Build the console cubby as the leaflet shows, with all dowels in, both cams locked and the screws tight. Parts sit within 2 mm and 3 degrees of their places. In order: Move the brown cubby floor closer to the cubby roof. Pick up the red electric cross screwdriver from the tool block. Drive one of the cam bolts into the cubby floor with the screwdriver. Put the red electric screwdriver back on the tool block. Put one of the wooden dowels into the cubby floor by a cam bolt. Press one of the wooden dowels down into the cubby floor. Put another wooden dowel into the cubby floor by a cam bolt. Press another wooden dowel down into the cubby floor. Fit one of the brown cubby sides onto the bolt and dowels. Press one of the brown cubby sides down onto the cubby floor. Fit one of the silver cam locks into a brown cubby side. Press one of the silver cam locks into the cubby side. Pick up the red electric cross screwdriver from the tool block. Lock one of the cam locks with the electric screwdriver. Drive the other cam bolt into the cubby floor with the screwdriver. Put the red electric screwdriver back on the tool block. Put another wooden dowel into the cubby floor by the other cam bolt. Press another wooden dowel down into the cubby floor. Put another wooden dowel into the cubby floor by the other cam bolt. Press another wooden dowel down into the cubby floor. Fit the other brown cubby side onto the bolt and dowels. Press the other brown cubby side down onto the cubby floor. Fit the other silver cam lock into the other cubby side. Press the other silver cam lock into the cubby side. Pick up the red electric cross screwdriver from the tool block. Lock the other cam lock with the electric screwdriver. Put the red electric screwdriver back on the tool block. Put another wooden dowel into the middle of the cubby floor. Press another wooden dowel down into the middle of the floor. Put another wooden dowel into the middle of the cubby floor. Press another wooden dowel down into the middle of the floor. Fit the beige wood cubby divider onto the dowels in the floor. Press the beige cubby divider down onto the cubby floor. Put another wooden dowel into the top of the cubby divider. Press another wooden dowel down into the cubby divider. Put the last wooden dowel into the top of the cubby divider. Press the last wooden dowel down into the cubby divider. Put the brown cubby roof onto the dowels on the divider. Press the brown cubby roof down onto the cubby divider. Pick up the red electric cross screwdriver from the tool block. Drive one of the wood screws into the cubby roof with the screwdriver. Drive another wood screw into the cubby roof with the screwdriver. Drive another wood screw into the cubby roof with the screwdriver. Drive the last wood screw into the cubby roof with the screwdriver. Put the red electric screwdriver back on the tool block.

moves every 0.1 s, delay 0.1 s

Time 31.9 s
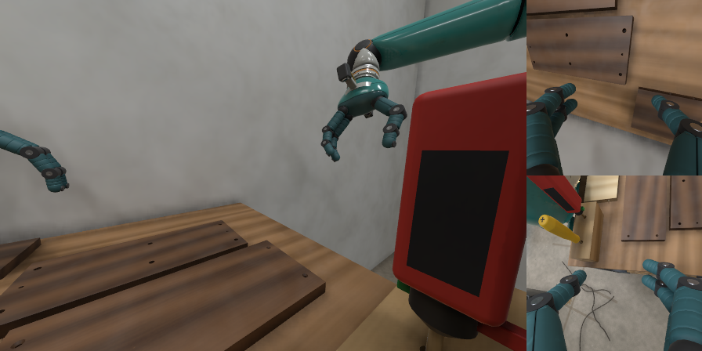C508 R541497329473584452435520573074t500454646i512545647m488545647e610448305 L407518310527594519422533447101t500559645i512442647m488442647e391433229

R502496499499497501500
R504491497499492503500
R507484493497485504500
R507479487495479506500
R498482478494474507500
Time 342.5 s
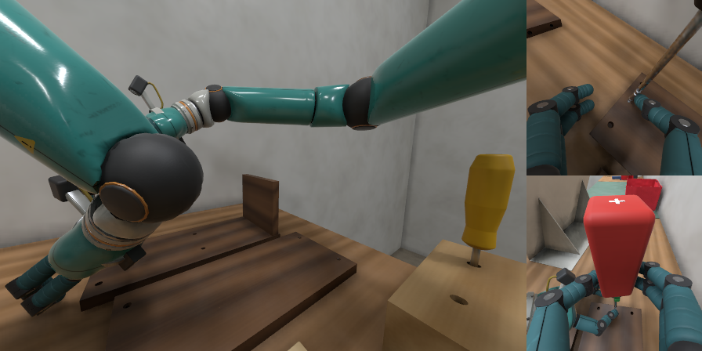C508 R435502315433547443433495574035t500476643i512528647m488528647e548478337 L437542307430561537534483592054t500536646i512465647m488465647e426455266

R501505500
hold
R501506500
R501507500 Lt500498500
hold
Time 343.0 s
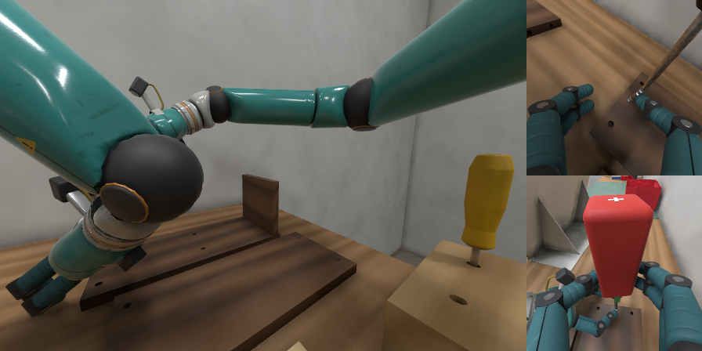C508 R435502315433547443433494574035t500476643i512528647m488528647e548479337 L437542307430561537534483592055t500537645i512465647m488465647e426455266

R500508500
hold
R501508500
hold
hold
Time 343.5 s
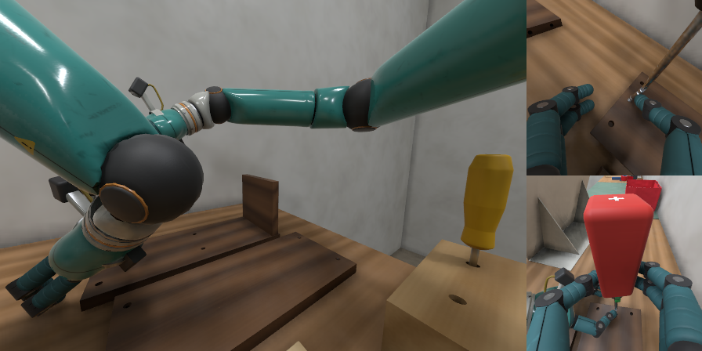C508 R435502315432547443433494574035t500476643i512528648m488528647e548479338 L437542307430561537534483592053t500536645i512465647m488465647e426455266

hold
hold
hold
hold
Lt500500501
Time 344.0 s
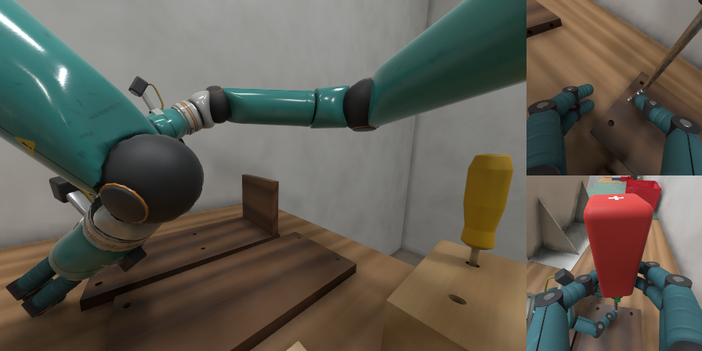C508 R435502315432546443433494574035t500476643i512528648m488528647e548479338 L437542307430561537534483592054t500536645i512465647m488465647e426455266

hold
hold
hold
hold
Lt500500499
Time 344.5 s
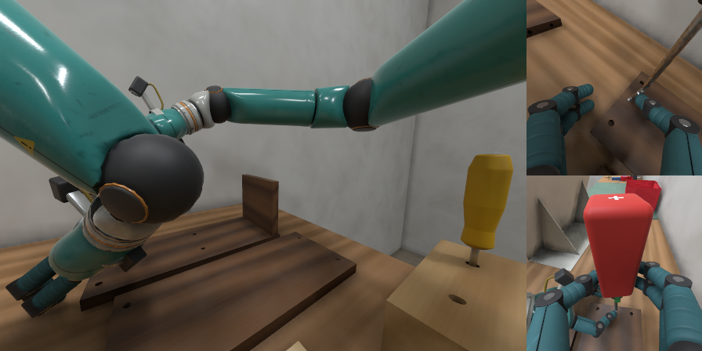C508 R435502315432546443433494574035t500476643i512528648m488528647e548479338 L437542307430561537535483592054t500536646i512465647m488465647e426455266

hold
hold
R501507500
R501506500 Lt500499500
R501504500
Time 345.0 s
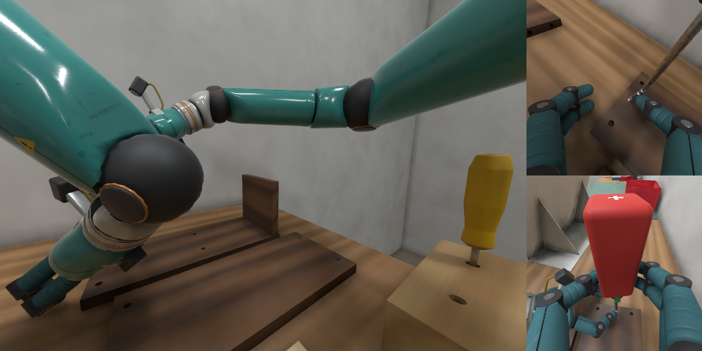C508 R435502315432547443433494574035t500476643i512528648m488528647e548479338 L437542307430561537534483592054t500537645i512465647m488465647e426455266

R501502500
R501501500 Lt500499501
R501500500
hold
hold
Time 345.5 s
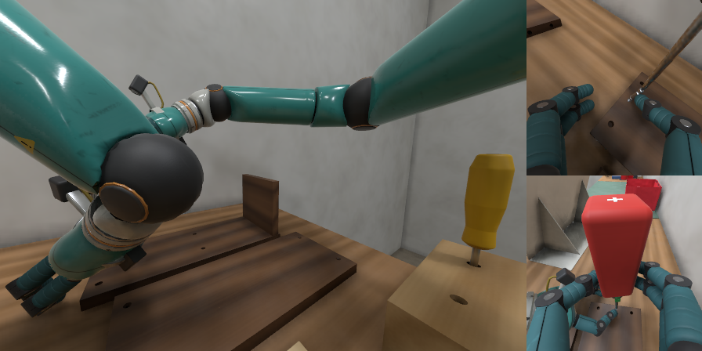C508 R436501315433547443433494574035t500476643i512528647m488528647e548478337 L437542307430561537534483592054t500536646i512465647m488465647e426455266

hold
L499501500
R500500499
hold
R500500500
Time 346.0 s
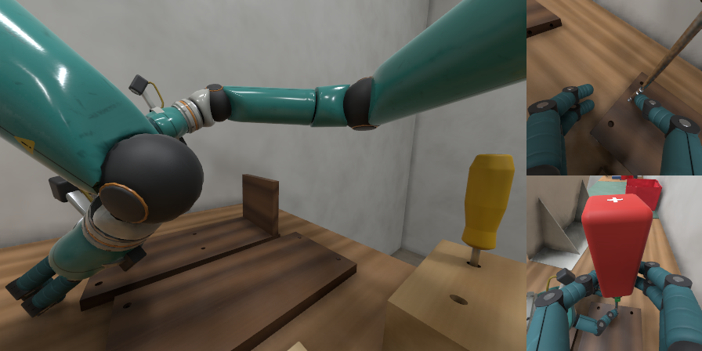C508 R436501315433547443433494574035t500476643i512528647m488528647e548478337 L437542307430561537534483592054t500536646i512465647m488465647e426455266

Lt500501500
hold
hold
R500500499 Lt500499500
hold
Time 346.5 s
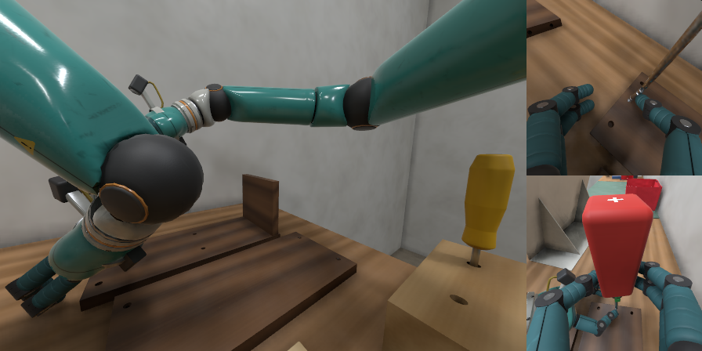C508 R436501315433547443433494574035t500476643i512528648m488528647e548478337 L437542307430561537534483592055t500537646i512465647m488465647e426455266

R501500498 L500500500
Lt500499499
R500500499
R500500499
Lt500498500
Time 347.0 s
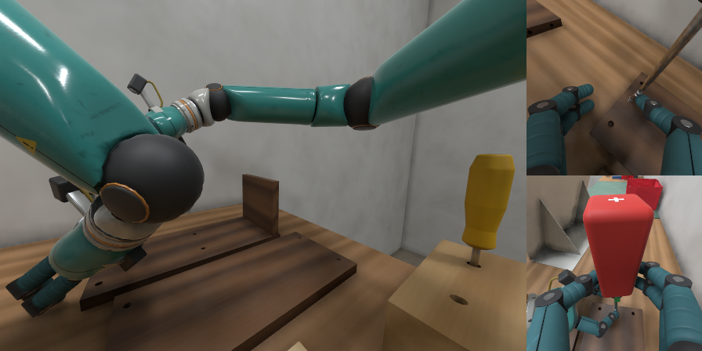C508 R436501314433547443433495574035t500476643i512528648m488528647e548478337 L437542307430561537534483592055t500537645i512465647m488465647e426455266

hold
hold
hold
R500500501
R501500502 L499500500
